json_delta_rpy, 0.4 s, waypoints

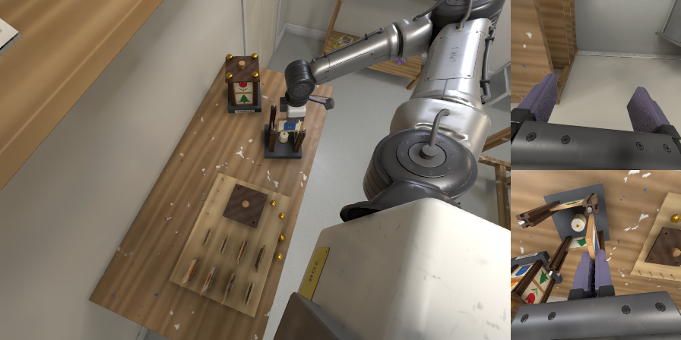R 267 -486 273, -6 -4 -100, -45 89 -1, 4. L 279 518 287, 0 0 -100, 0 100 0, 94. Base. Head -62 68. Camera 186 -50 861, 17 -33 -93, -89 -46 0

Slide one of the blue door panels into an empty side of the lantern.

{"right": {"position": {"x": -3.0, "y": -1.8, "z": -4.6}, "rotation": {"roll": 1.5, "pitch": -2.9, "yaw": -0.1}, "grip": 0.00}, "left": {"position": {"x": 0.0, "y": 0.2, "z": 0.1}}, "base": {"forward": -0.1, "left": -0.1, "turn_left": 0.0}}
